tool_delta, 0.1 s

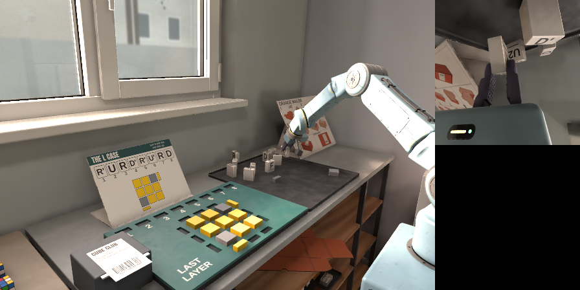R 308 370 1326, -25 79 56, -91 1 -41, 18. Camera 445, 0 26 96, 100 -1 0

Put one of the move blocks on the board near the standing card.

R483524460495500494482
